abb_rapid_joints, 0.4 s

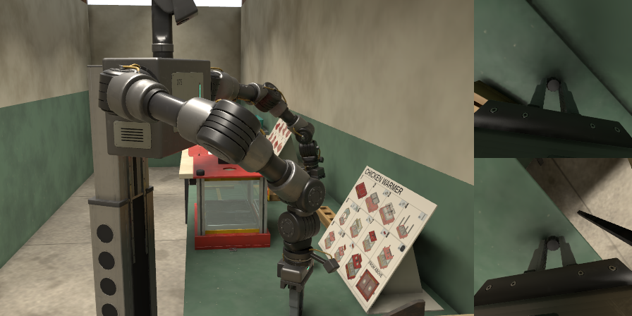R joints 82 27 -125 83 -51 -3 -28, 529 -269 15, 0 0 -100, -9 -100 0, 24. L joints 73 71 -123 61 -32 11 -34, 410 730 18, 17 8 -98, 81 -58 9, 25. Torso joints 766. Base. Camera 707 -1206 566, -32 93 -20, 94 33 0
T_ROB_R: MoveAbsJ [82.3,27.3,-124.5,83.1,-51.4,-2.5,-27.8], vmax, fine, tool0;
T_ROB_R: g_MoveTo 24.5;
T_ROB_L: MoveAbsJ [72.6,71.1,-122.8,60.9,-32.3,11.5,-34.0], vmax, fine, tool0;
T_ROB_L: g_MoveTo 25.0;
Set_torso [765.5];
Set_base [0.0,0.0,0.0];

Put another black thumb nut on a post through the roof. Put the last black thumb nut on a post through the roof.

T_ROB_R: MoveAbsJ [86.3,29.5,-121.3,88.6,-56.7,-2.5,-31.7], vmax, fine, tool0;
T_ROB_R: g_MoveTo 1.5;
T_ROB_L: MoveAbsJ [80.2,76.3,-121.9,70.8,-39.5,5.4,-34.9], vmax, fine, tool0;
T_ROB_L: g_MoveTo 1.5;
Set_torso [767.0];
Set_base [0.2,0.0,0.0];
